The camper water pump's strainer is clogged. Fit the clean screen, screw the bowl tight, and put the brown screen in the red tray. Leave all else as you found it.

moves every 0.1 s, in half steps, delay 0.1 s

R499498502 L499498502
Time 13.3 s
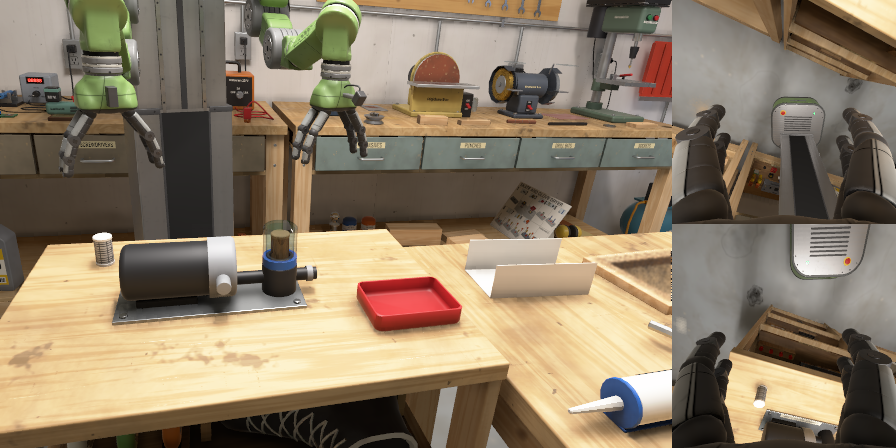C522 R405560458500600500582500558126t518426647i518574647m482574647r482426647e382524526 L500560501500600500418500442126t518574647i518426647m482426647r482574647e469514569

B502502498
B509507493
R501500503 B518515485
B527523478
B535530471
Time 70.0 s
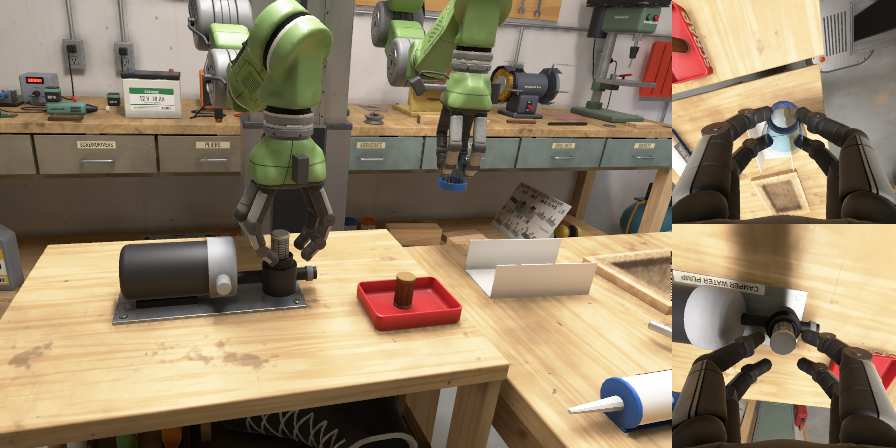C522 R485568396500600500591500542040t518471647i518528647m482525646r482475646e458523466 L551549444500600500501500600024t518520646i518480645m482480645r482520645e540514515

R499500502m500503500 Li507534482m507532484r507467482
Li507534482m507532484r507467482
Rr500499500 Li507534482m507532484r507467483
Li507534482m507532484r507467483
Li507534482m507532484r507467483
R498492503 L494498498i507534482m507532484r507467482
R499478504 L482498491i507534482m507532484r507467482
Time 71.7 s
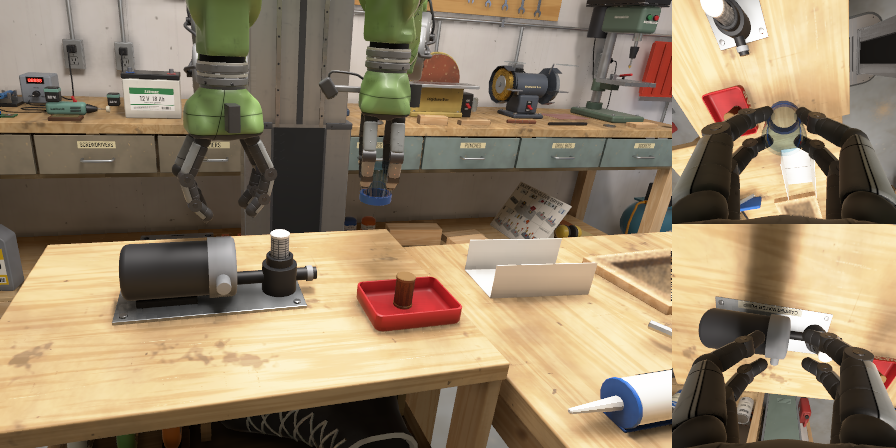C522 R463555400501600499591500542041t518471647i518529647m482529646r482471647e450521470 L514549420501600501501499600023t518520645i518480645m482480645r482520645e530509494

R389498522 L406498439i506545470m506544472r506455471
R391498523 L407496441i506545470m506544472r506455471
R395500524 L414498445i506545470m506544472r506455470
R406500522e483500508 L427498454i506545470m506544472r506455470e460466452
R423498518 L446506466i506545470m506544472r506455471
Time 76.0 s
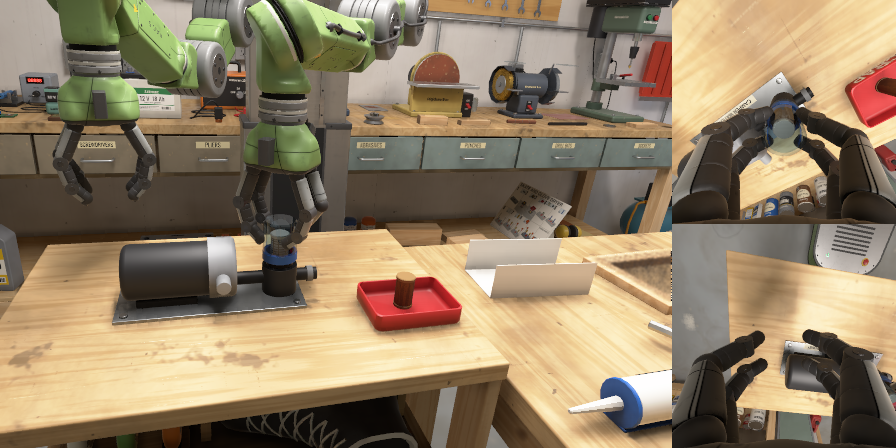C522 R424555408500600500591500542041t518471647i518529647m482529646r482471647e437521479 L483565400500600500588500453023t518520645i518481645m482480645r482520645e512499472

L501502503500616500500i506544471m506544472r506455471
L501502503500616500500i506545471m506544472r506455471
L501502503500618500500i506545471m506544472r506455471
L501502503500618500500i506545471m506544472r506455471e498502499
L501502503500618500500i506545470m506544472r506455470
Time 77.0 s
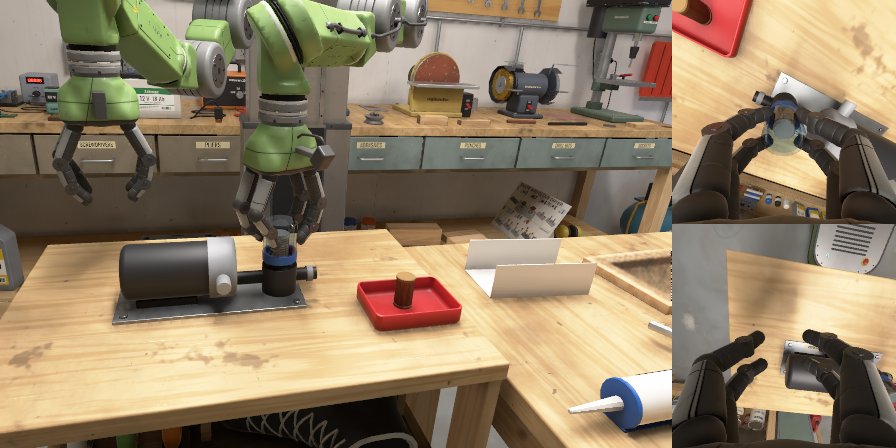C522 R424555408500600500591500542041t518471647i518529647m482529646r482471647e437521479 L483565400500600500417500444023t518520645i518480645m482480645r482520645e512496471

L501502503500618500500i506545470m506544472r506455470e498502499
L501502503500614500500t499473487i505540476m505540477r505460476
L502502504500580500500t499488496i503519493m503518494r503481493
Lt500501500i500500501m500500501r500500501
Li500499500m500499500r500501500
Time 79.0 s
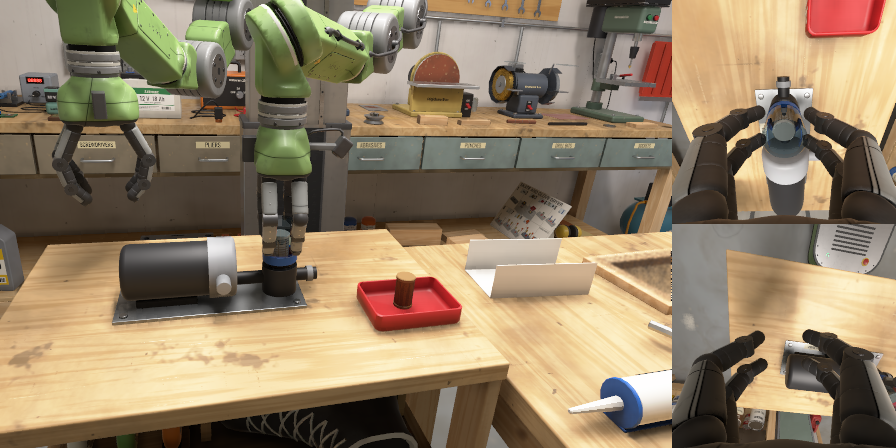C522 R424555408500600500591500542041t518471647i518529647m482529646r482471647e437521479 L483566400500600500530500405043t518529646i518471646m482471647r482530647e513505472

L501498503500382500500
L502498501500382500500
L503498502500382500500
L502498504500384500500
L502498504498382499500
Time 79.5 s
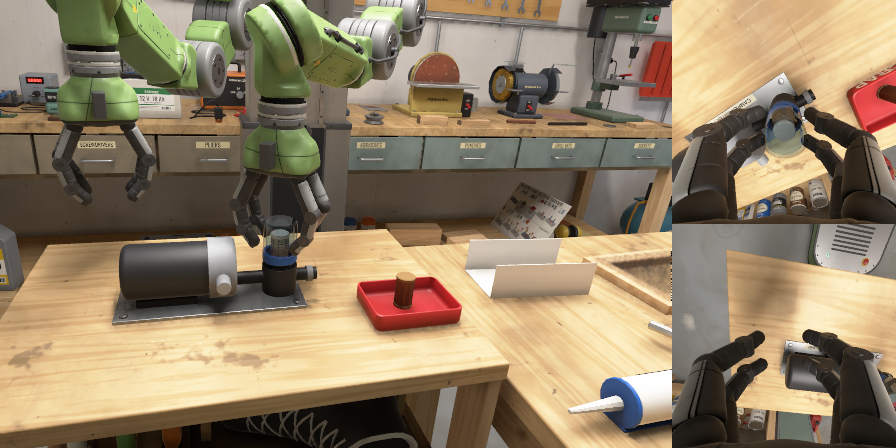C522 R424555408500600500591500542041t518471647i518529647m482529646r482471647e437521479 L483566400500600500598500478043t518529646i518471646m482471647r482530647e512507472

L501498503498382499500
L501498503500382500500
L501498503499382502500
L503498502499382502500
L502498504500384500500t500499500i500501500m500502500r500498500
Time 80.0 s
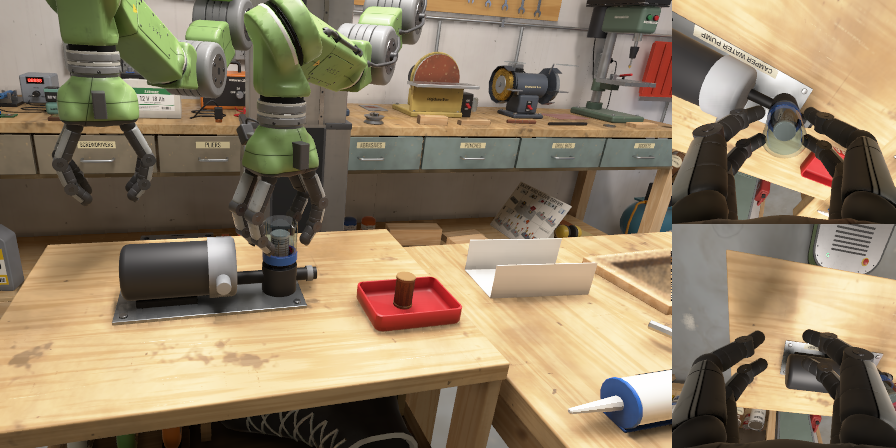C522 R424555408500600500591500542041t518471647i518529647m482529646r482471647e437521479 L483566400500600500568500573043t518529646i518471646m482471647r482530647e512509472

L502498504500406500500t500495500i500505500m500505500r500495500
L501498503500436500500m500505500
L502500504500466500500t500495500i500505500m500505500r500495500
L502498501500486500500t500495500i500505500m500505500r500495500
Lt500495500i500504500m500505500r500495500
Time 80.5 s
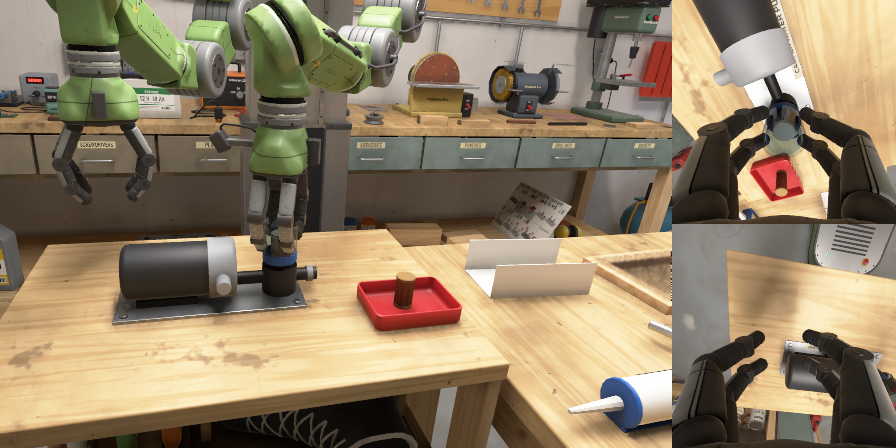C522 R424555408500600500591500542041t518471647i518529647m482529646r482471647e437521479 L483566400500600500513500599032t518524646i518476646m482476647r482524647e512510471

L502498504t501500500i500501500m500501500r500499500
Lt500489496i500516495m500517494r500483494
Lt500475488i500534483m500536482r500464482
L501498503499502502500t500465481i500548469m500549468r500452469
L501496503499536502500t500467482m500547469
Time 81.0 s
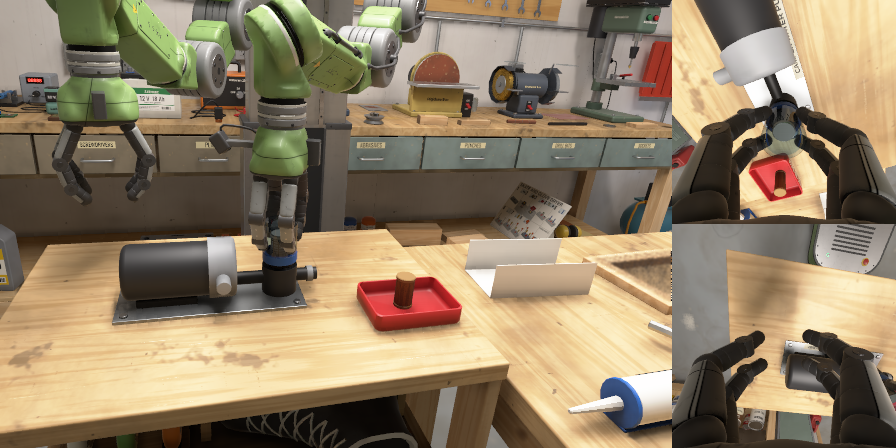C522 R424555408500600500591500542041t518471647i518529647m482529646r482471647e437521479 L483566400500600501513499599024t519519645i518480646m482479646r482520646e512510471

L501496503500580500500m500546470
L501496503500608500500r500455471
L501496503500614500500t498469483
L502496504500614500500
L502496504500614500500
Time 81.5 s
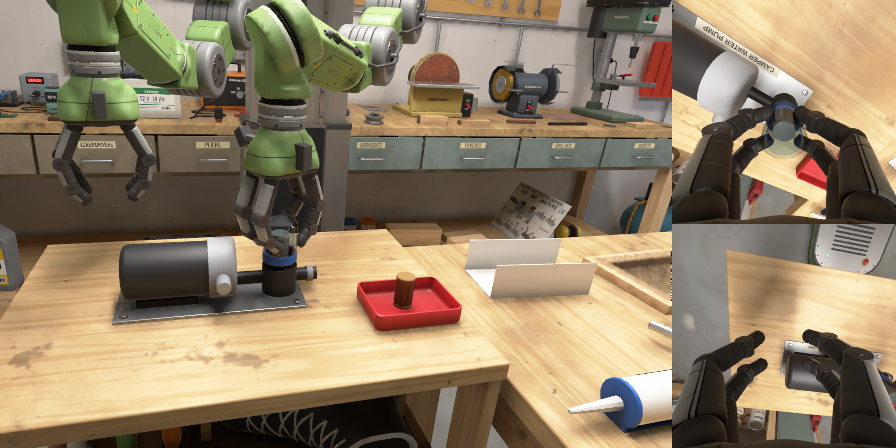C522 R424555408500600500591500542041t518471647i518529647m482529646r482471647e437521479 L483566400500600500578500563022t520518645i518480645m482480646r482520645e512510471

L501496503500616500500
L501496503500616500500e498484496
L501496503500616500500
L501496503500614500500
L501496503500614500500
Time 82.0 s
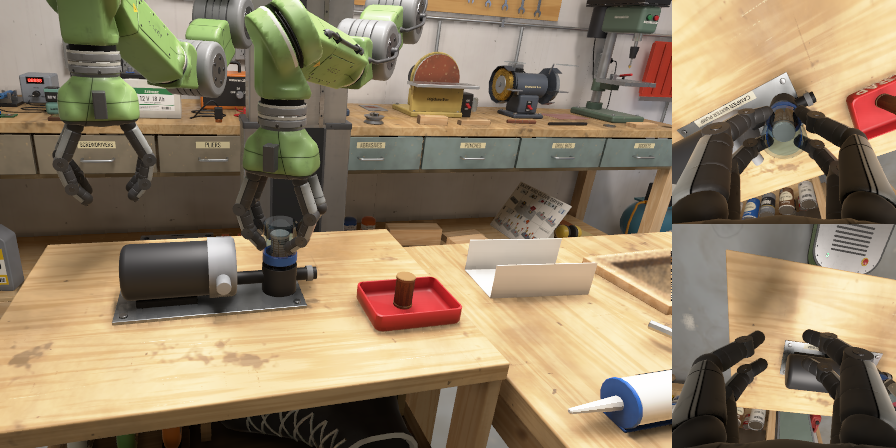C522 R425555408500600500591500542041t518471647i518529647m482529646r482471647e437520479 L483566400500600500594500467022t520518645i518480645m482480646r482520645e512508472

L501496503500614500500
L501496503500616500500
L501496503500616500500
L501496503500616500500
Re499502497 L501496503500614500500e499480497
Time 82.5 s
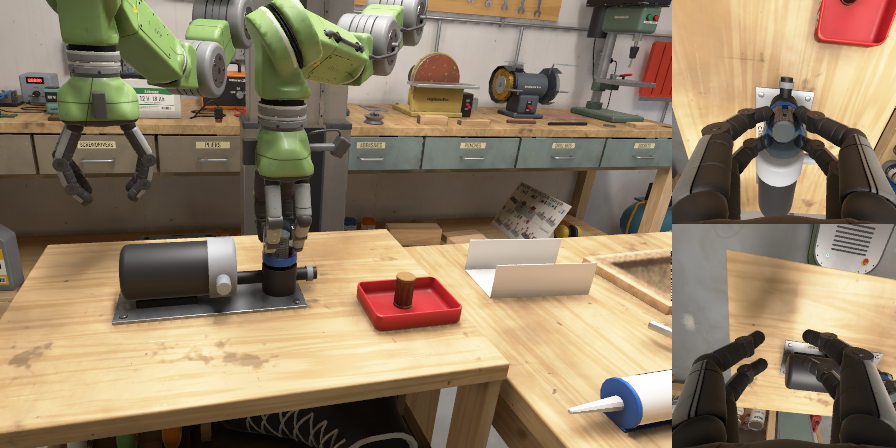C522 R424555408500600500591500542041t518471647i518529647m482529646r482471647e437521479 L483566400500600500522500402022t520518645i518480645m482480646r482520645e512506472

L501496503500614500500
L501496503500616500500i501545471m501545471r501455471
L501496503500616500500i501545471m501545471r501455471
L501496503500614500500i501545471m501545471r501455471
L501496503500614500500i501546471m501545471r501455471
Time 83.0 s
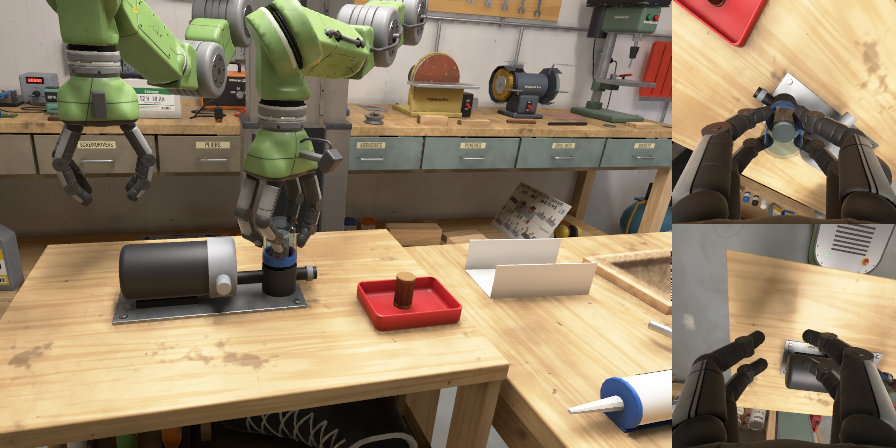C522 R424555408500600500591500542041t518471647i518529647m482529646r482471647e437521479 L483567400500600500429500430022t520518645i518480645m482480646r482520645e512502472

L501496503500616500500i502546470m502545470r502455471
L501496503500616500500i502546470m502545470r502455471
L501496503500612500500t498473486i502541476m502540476r502460477
L501496503500576500500t499488495i501519493m501519493r501481493
Lt500501500i500500501m500500501r500500501
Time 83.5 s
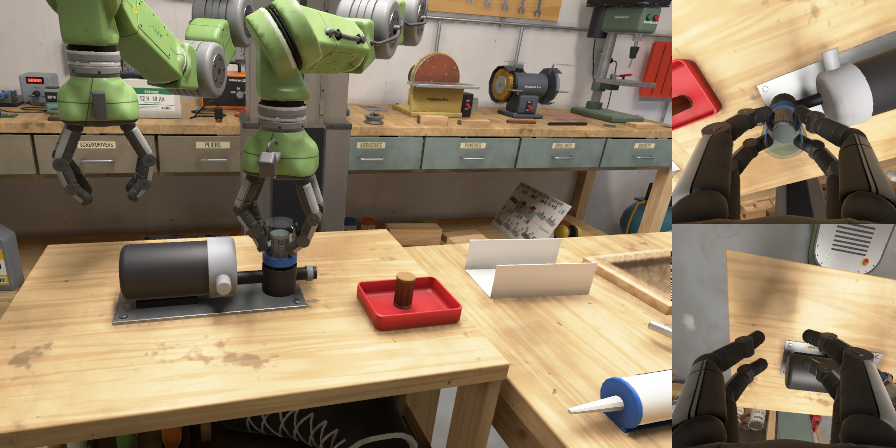C522 R424555408500600500591500542041t518471647i518529647m482529646r482471647e437521479 L483567400500600500402500521023t520518645i518480645m482480646r482520645e512499472

Lt500501500i500499500m500499500r500501500
Lt500501500i500499500r500501500
L502498504500490500500t500501500i500499499m500499499r500501499
L502498504500476500500t500504499i500497499m500497499r500503499
L502498504500442500500t499507501i500494500m500494500r500506500
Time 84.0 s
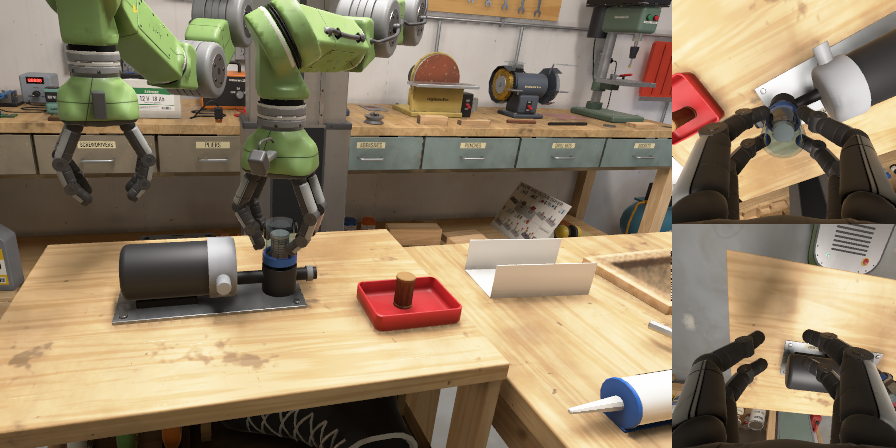C522 R424555408500600500591500542041t518471647i518529647m482529646r482471647e437521479 L483566400500600500403500523029t520522646i518476646m482476646r482523646e512498472

L502498504500408500500t499507501i500494500m500494500r500507500
L502498504500388500500t499504501i500497501m500497501r500504501
L502500504500382500500
L503500502498382499500
L502498504498382499500
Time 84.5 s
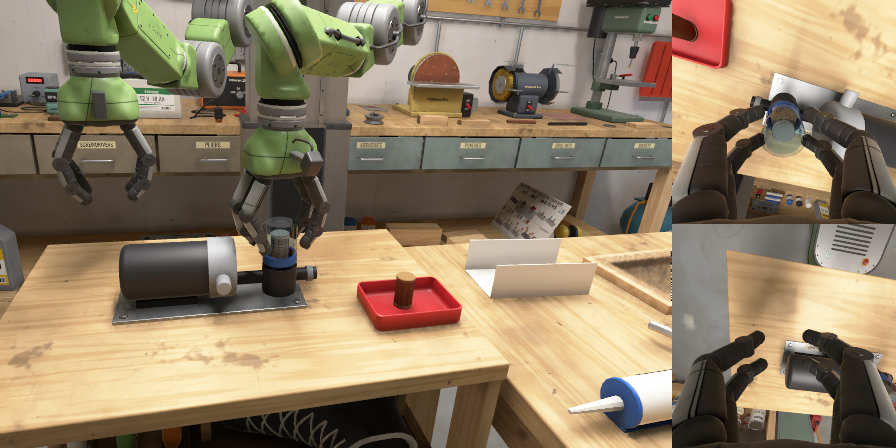C522 R424555408500600500591500542041t518471647i518529647m482529646r482471647e437521479 L483566400500600500419500441042t519528646i518471647m482471647r482529647e512501472

L501498503500382500500
L501498503500382500500
L502498501500382500500
L502498504500382500500
L502498504500382500500
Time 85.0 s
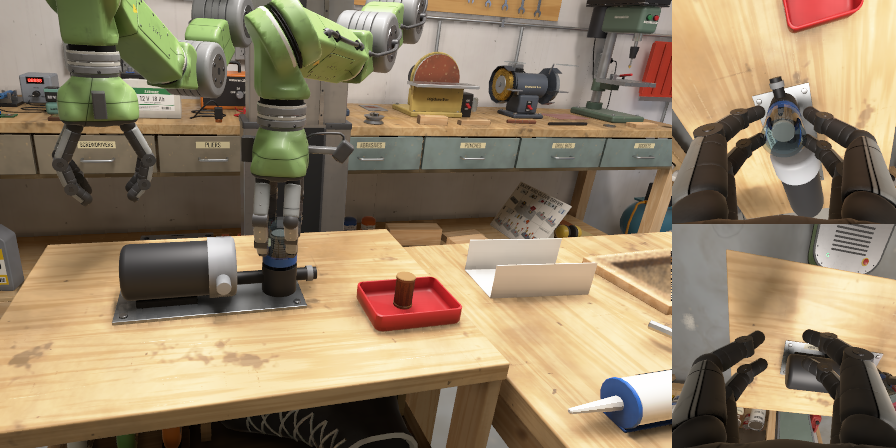C522 R424555408500600500591500542041t518471647i518529647m482529646r482471647e437521479 L483566400500600500510500400042t519528646i518471647m482471647r482529647e512504472

L502498504498382499500
L501498503498382499500
L501498503499382502500
L501498503499382502500
L502500504500382500500
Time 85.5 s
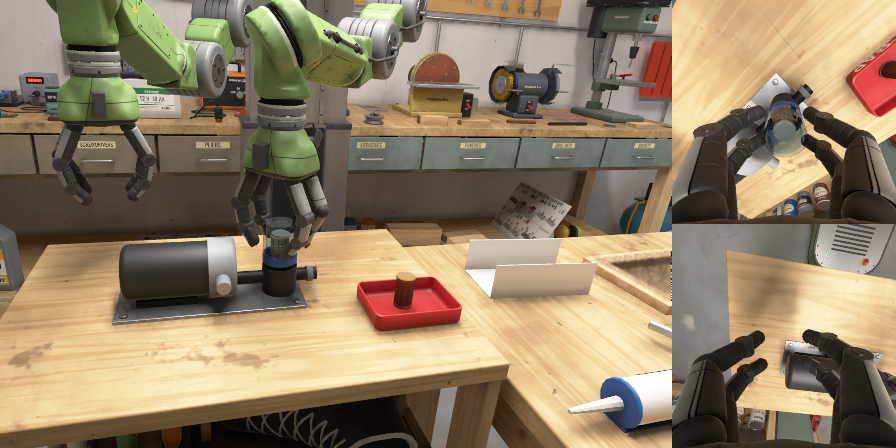C522 R424555408500600500591500542041t518471647i518529647m482529646r482471647e437521479 L483566400500600500591500458042t519528646i518471647m482471647r482529647e512507472

L502498504500382500500
L503498502500382500500
L502498501500382500500
L501498503500382500500
L502498504500382500500
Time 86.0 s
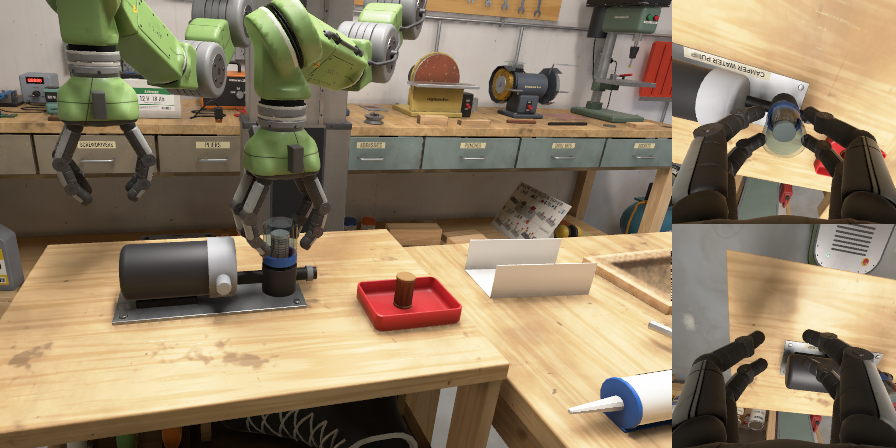C522 R424555408500600500591500542041t518471647i518529647m482529646r482471647e437521479 L483566400500600500582500557042t519528646i518471647m482471647r482529647e512509471

L502498504499384502500t500499500i500502500m500502500r500498500
L502496504497406501500t500496500i500505500m500506500r500495500
L502498504500436500500i500505500r500495500
L501498503500466500500t500496500i500505500m500506500r500495500
L502498501500486500500t500496500i500505500m500506500r500495500
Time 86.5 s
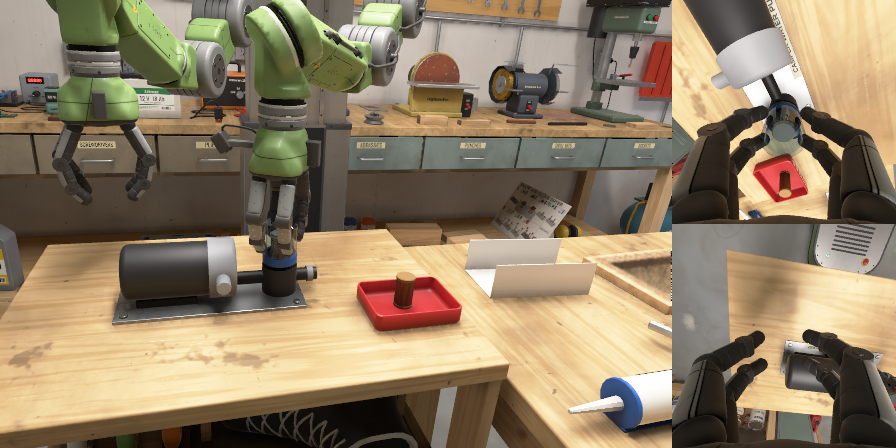C522 R424555408500600500591500542041t518471647i518529647m482529646r482471647e437521479 L483566400500600500516500599034t519525646i518475647m482476647r482525647e512510472

Lt500496500i500506500m500501499r500495500
Lt500499500i500501500r500500499
Lt500490496i500516494m500518493r500483494
Lt500478491i500533484m500535484r500467485
L502498504500504500500t500475489i500537481m500538481r500463482
L502498504500536500500m500536482r500464482
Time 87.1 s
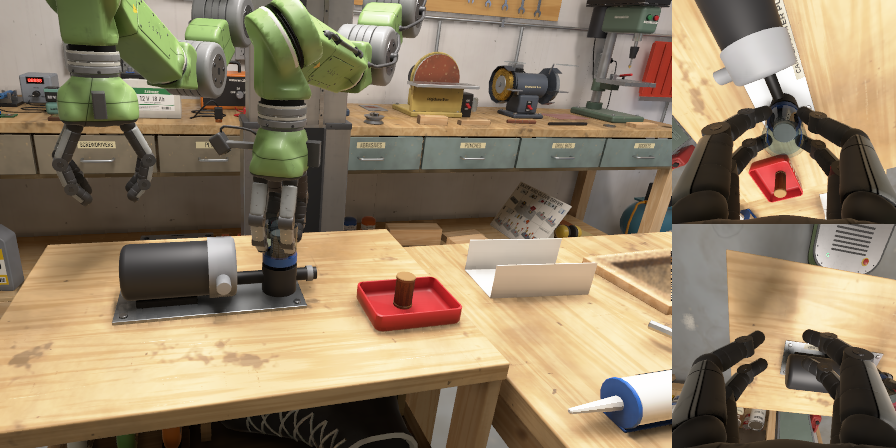C522 R424555408500600500591500542041t518471647i518529647m482529646r482471647e437521479 L483566400500600500513500599025t519521646i518479646m482479646r482522646e512510471

L502498504500578500500
L501498506500606500500
L501498506500614500500t498474487i500539478m500539479r500460478
L499498504500616500500t498471484i500543473m500543474r500456473
L499498504500616500500t498468482i500546469m500546470r500453469
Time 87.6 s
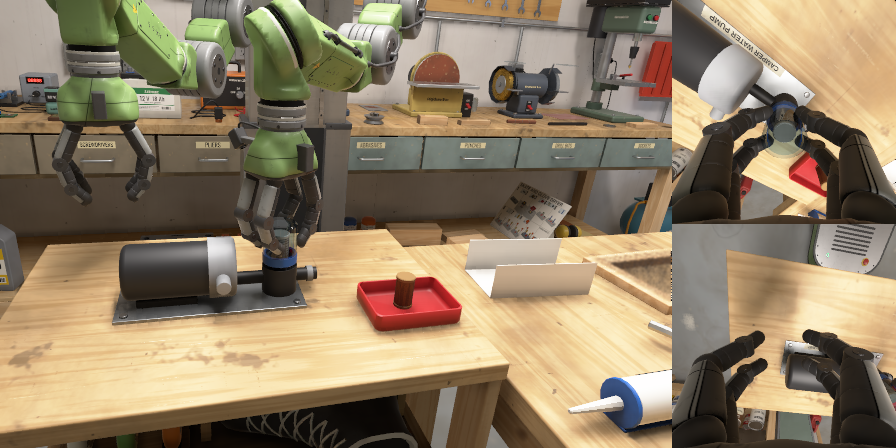C522 R424555408500600500591500542041t518471647i518529647m482529646r482471647e437521479 L483567400500600500571500570023t520519645i518480646m482480646r482521646e512509472

L501498506500616500500
L502496504500614500500r500453470
L502496504500614500500
L501496506500616500500
L501496506500616500500
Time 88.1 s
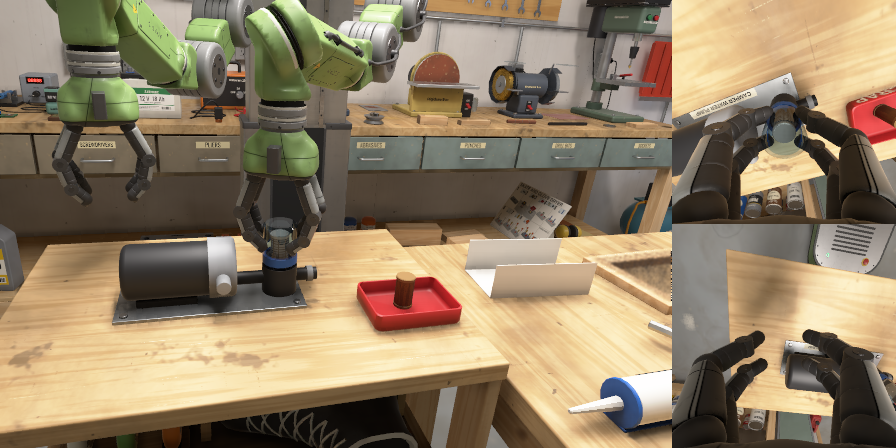C522 R424555408500600500591500542041t518471647i518529647m482529646r482471647e437521479 L483567400500600500597500477023t520519645i518480646m482481646r482521646e512508472

L502498504500614500500
L502498504500614500500
L501496506500616500500
L499496504501616498500
L501498503501616498500
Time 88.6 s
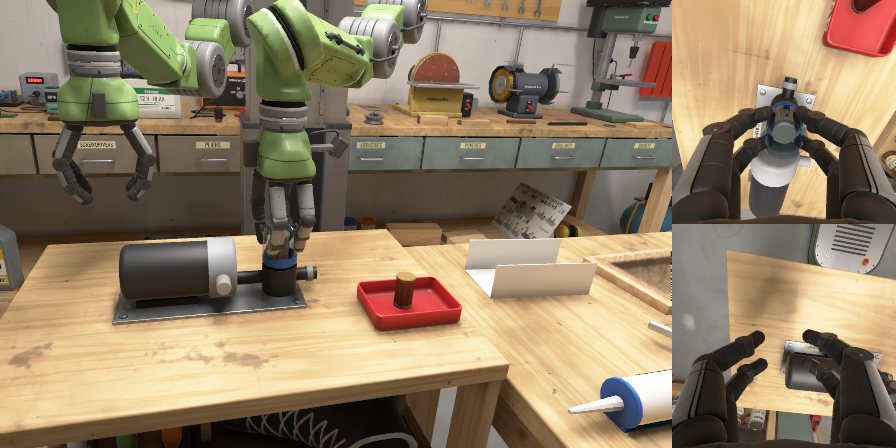C522 R424555408500600500591500542041t518471647i518529647m482529646r482471647e437521479 L483567400500600500532500405023t520519645i518481646m482481646r482521646e513507472

L502496504500614500500
L501496506499614502500
L502498504500616500500
L502498504500616500500
L502496504500614500500
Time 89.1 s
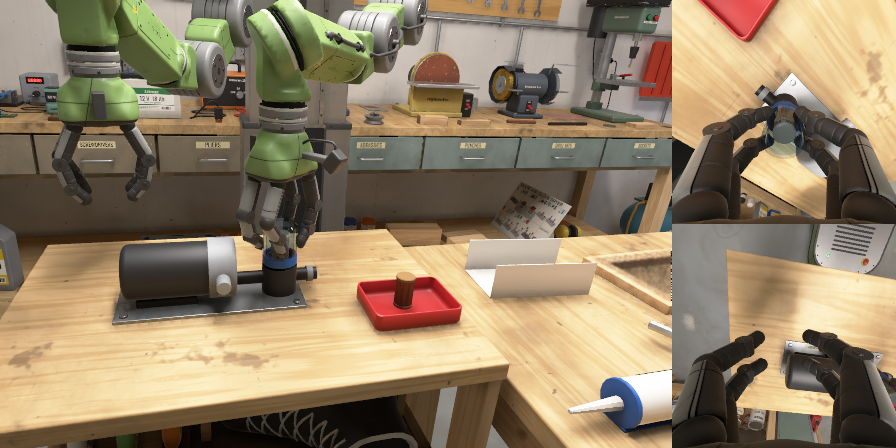C522 R424555408500600500591500542041t518471647i518529647m482529646r482471647e437521479 L483567400500600500436500423023t520519645i518480646m482481646r482521646e513504472

L502496504500614500500
L501498503500614500500
L499498504500612500500t498473486i501541476m501541477r501459476
L501496506500578500500t499488496i500519493m500519493r500481493
Lt500501500i500501500m500500501r500500501
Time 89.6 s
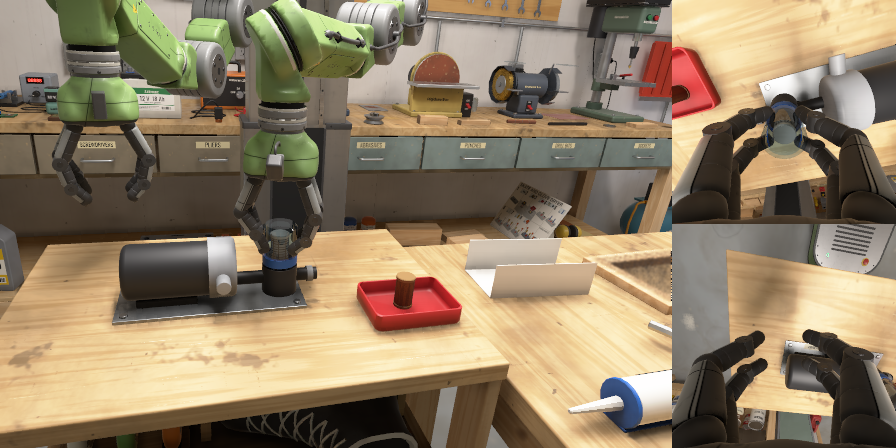C522 R424555408500600500591500542041t518471647i518529647m482529646r482471647e437521479 L483567400500600500401500513023t520519645i518480646m482481646r482521646e512501472

Lt500501500i500499500m500499500r500501500
Lt500501500r500501500
L502498504499490502500t500501499i500500499m500499499r500501499
L502498504499474502500t499504499i500497499m500496499r500503499
L501498503500442500500t499507501i500494500m500493500r500506500
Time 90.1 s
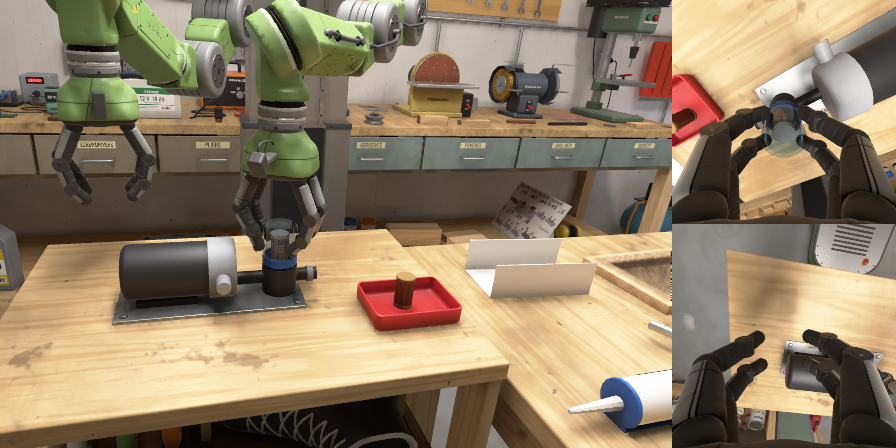C522 R424555408500600500591500542041t518471647i518529647m482529646r482471647e437521479 L483567400500600500403500525029t520522646i518477647m482477646r482523646e513501472

L501498503500408500500t498508501i500493500
L501498503498388499500t499504501i500496500
L502500504500382500500i500499500m500499500
L501498503500382500500
L503498502500382500500
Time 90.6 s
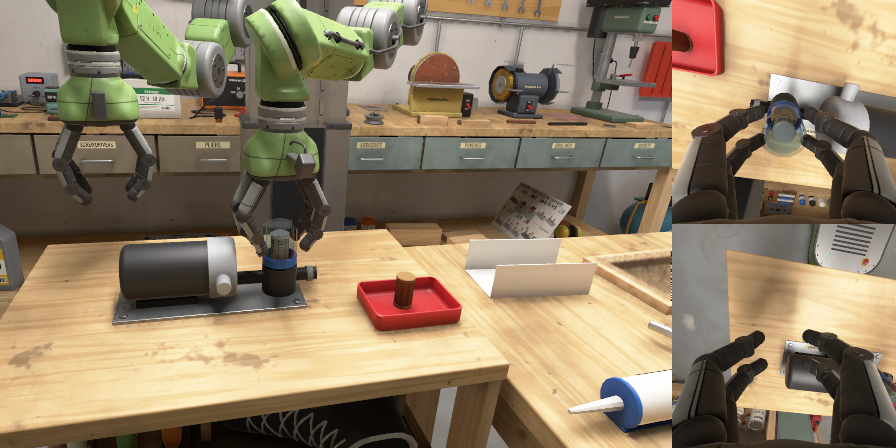C522 R424555408500600500591500542041t518471647i518529647m482529646r482471647e437521479 L483567400500600500413500450043t519530646i518470646m482471646r482529646e512503472

L502498504500382500500
L501498503500382500500
L501498503500382500500
L501498503498382499500
L502498504498382499500
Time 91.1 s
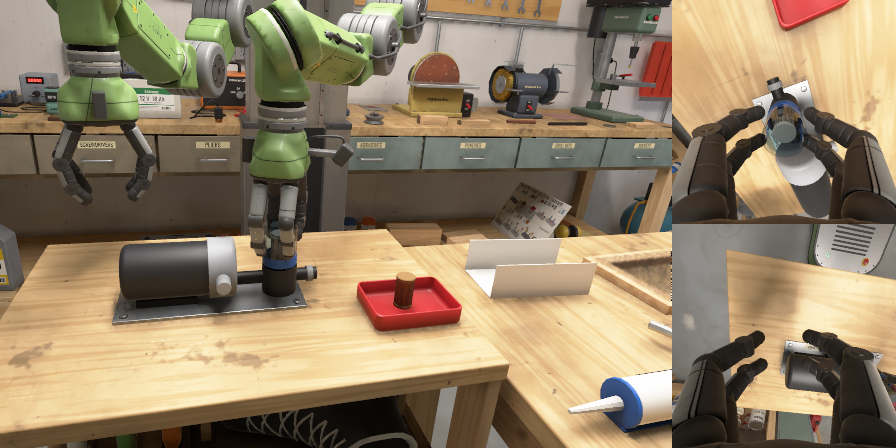C522 R424555408500600500591500542041t518471647i518529647m482529646r482471647e437521479 L483567400500600500499500400043t519529646i518471646m482471646r482529646e512506472

L502498504500382500500
L503498502500382500500
L502498501500382500500
L501498503500382500500
L501498503499382502500
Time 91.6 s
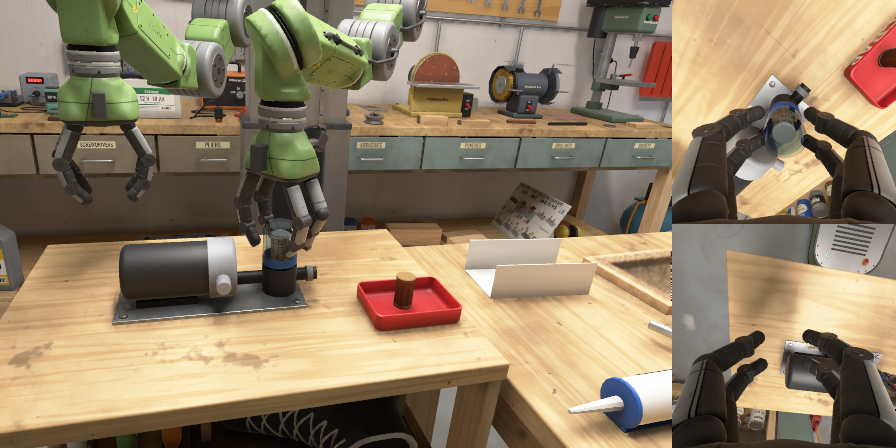C522 R424555408500600500591500542041t518471647i518529647m482529646r482471647e437521479 L483567400500600500586500449043t519529646i518471646m482471646r482529646e512508472

L502498504499382502500
L502500504500382500500
L502498504500382500500
L501498503500382500500
L501498503500382500500
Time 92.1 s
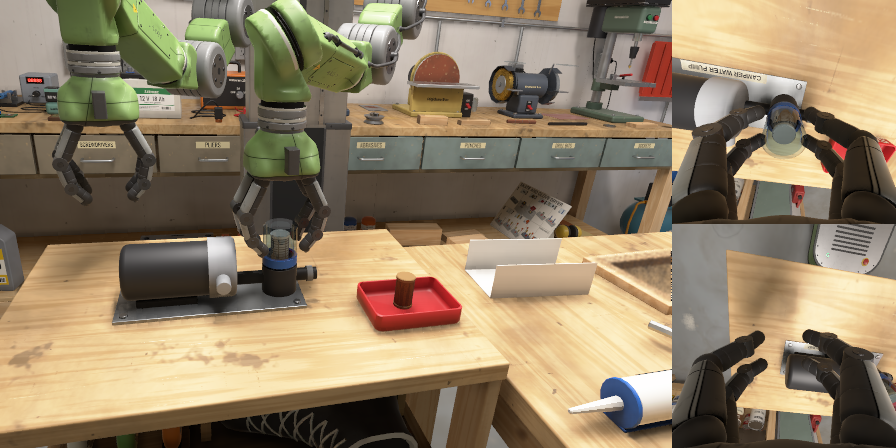C522 R424555408500600500591500542041t518471647i518529647m482529646r482471647e437521479 L483567400500600500587500548043t519529646i518471646m482471646r482529646e512510472

L502498501500384500500t500499500i500501500m500501500r500499500
L502498504500406500500t500496500i500504500m500504500r500496500
L502498504500436500500
L502498504500466500500t500496500i500504500m500504500r500496500
L502498501497486501500t500496500i500504500m500504500r500496500
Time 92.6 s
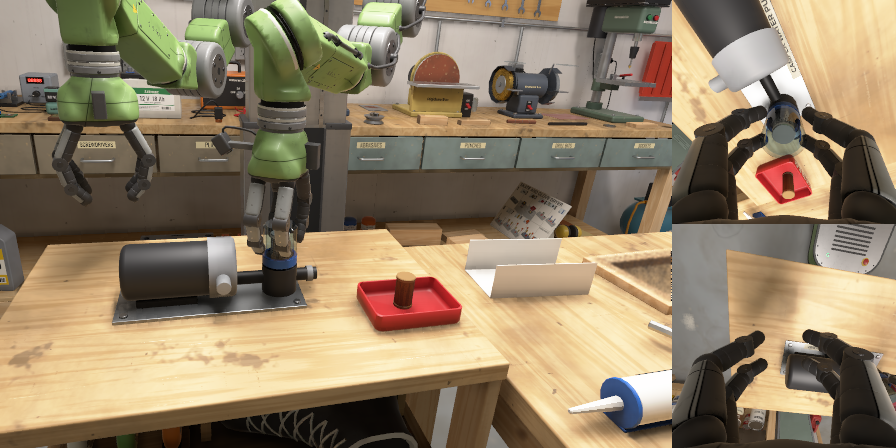C522 R424555408500600500591500542041t518471647i518529647m482529646r482471647e437521479 L483567400500600501519499598037t519526646i518474646m482474646r482526646e512510472

Lt500496500i500504500m500504500r500496500
L502498504500500500500t500496500i500504500m500504500r500496500
Lt500501500i500504500m500499500r500501500
Lt500491497i500514496m500515495r500486496
L501498503500504500500t500477490i500533485m500534484r500468485
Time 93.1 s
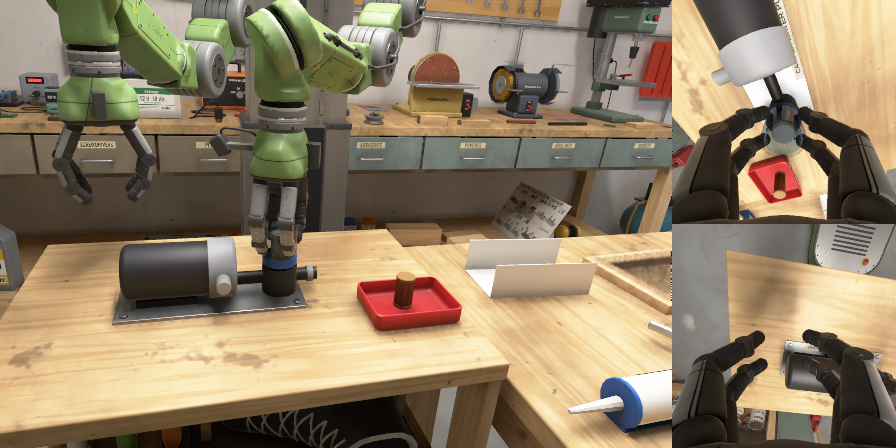C522 R424555408500600500591500542041t518471647i518529647m482529646r482471647e437521479 L483567400500600500513500599030t519523646i518477647m482476647r482523646e512510472

L502498504500536500500t500468483i500544473m500545473r500456474
L502498504500578500500
L502496504500606500500m500543474r500457474
L501496506500612500500t498469483i500545471m500545471r500455471
L502496504500614500500
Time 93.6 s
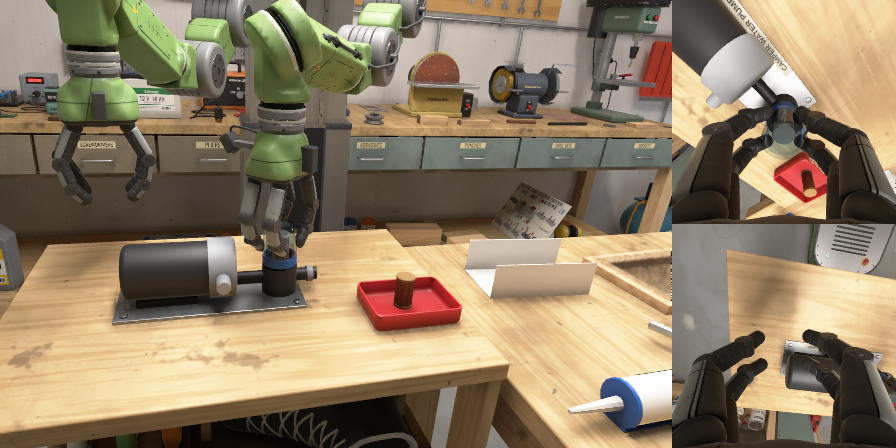C522 R424555408500600500591500542041t518471647i518529647m482529646r482471647e437521479 L483567400501600500555500584022t520519645i518480645m482480645r482520645e512510472

L502496504500614500500
L502496504500614500500
L502496504500612500500
L502496504500612500500
L502496504500612500500
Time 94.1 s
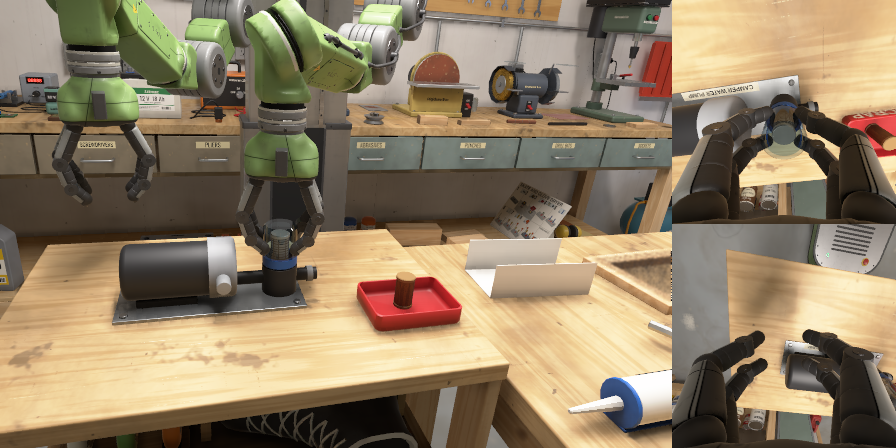C522 R424555408500600500591500542041t518471647i518529647m482529646r482471647e437521479 L483568400500600500600500499022t520519645i518480645m482480645r482520645e513509472

L502496504500614500500
L502496504500614500500
L502496504500614500500
L502496504500614500500
L501496503500612500500
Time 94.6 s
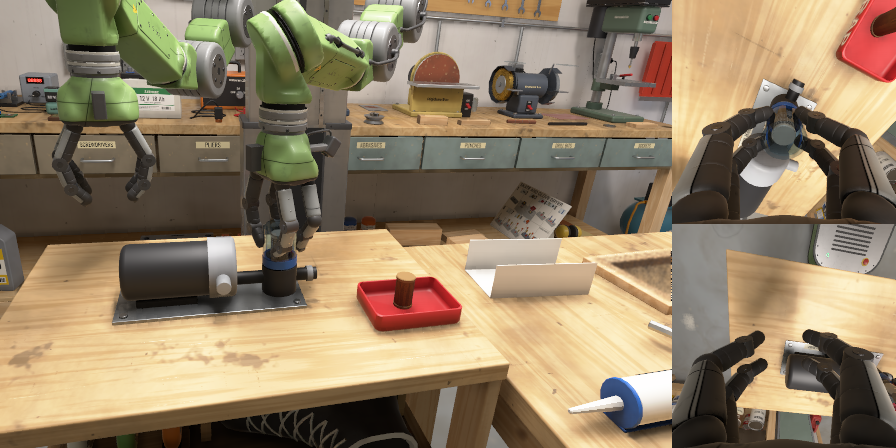C522 R424555408500600500591500542041t518471647i518529647m482529646r482471647e437521479 L483568400500600500553500415022t520519645i518481645m482480645r482520645e513508472

L501496503500612500500
L501496503500614500500
L501496503498614499500
L501496503498602499500
L501496503500588500500
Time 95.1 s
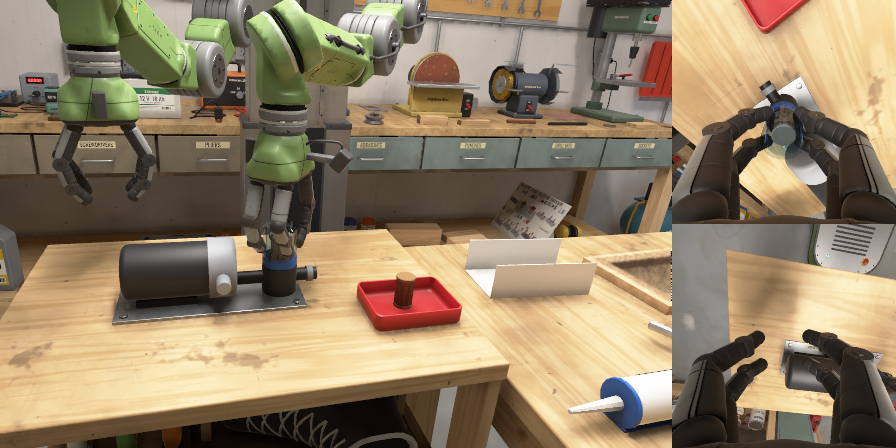C522 R424555408500600500591500542041t518471647i518529647m482529646r482471647e437521479 L483568400500600500457500409022t520519645i518480645m482480645r482520645e513505472

L501496503500572500500
L502496504500558500500
L502496504500546500500
L501496503500540500500
L501496503500536500500
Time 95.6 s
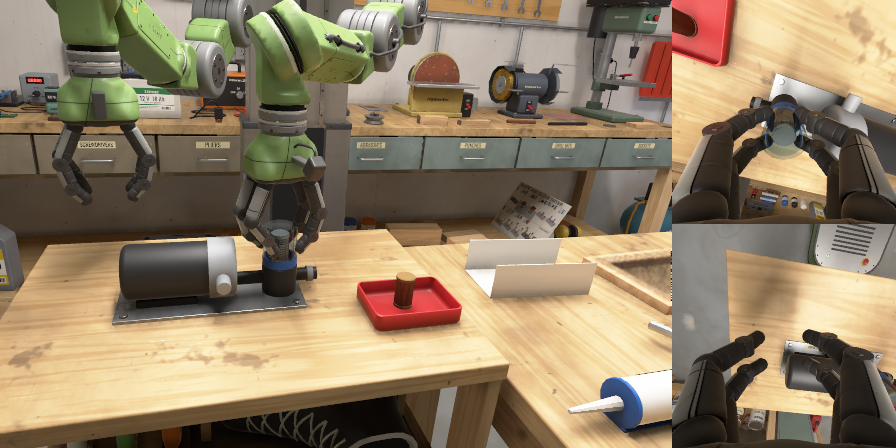C522 R424555408500600500591500542041t518471647i518529647m482529646r482471647e437521479 L483568400500600500413500450022t520519645i518480645m482480645r482520645e513504472

L502496504500534500500
L502496504500528500500t498470484i501545470m501545472r501455471
L502496504498520499500
L501496506497514501500
L502496504499512502500
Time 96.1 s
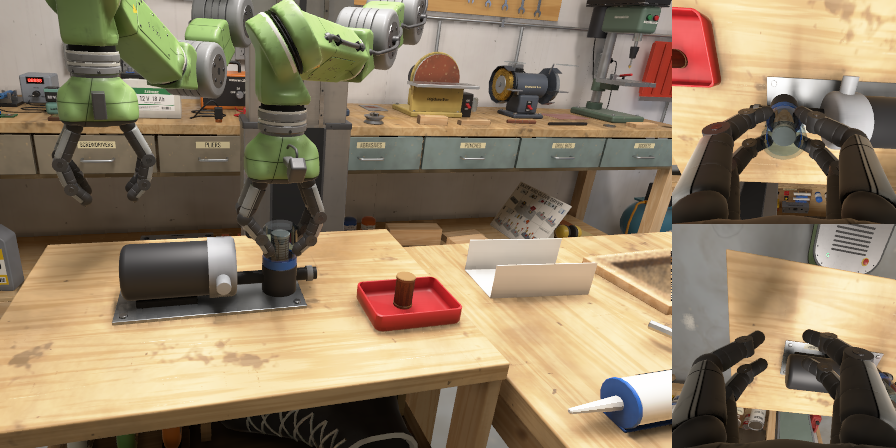C522 R424555408500600500591500542041t518471647i518529647m482529646r482471647e437521479 L483568400500600500404501474022t520518645i518480645m482480645r482520645e512503472

L502496504500514500500
L502498504500498500500i501545470m501545472r501454470
Li501545470m501545472r501454470
Li501545470m501545472r501454471
Li501545470m501545472r501454471
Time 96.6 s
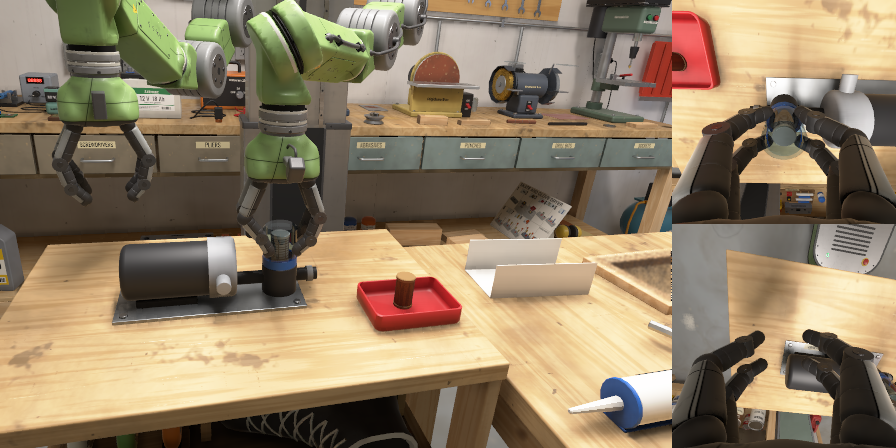C522 R424555408500600500591500542041t518471647i518529647m482529646r482471647e437521479 L483568400500600500403500475022t520518645i518480645m482480645r482520645e513503472

Li501545470m501545472r501454470
Lt499478490i501534482m501534483r501465482
L502498504498500499500t499493498i500511497m500511497r500489497
L502498504498496499500t500501500i500500501m500500501r500500501
L502498504500496500500t500501500i500499500m500499500r500501500
L502498504500496500500t500501499i500499499m500499499
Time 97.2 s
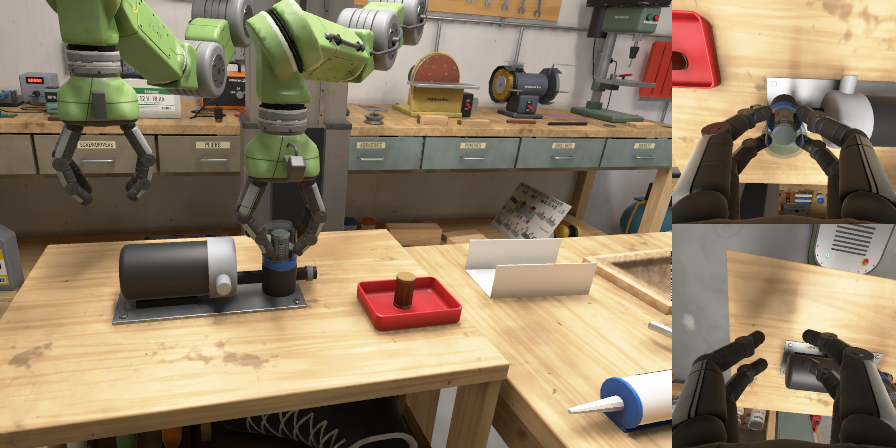C522 R424555408500600500591500542041t518471647i518529647m482529646r482471647e437521479 L483568400500600499404500473026t520521645i518479647m482478646r482523646e513504472

L502496504500496500500t500501499i500499499m500499499r500501499
L502490504t499506500i500493500m500494500r500505500
L501476503t499514501i500485500m500486500r500513500
L501460506t498520501i500481500m500483501r500519500
L503442507t499515501m500485501
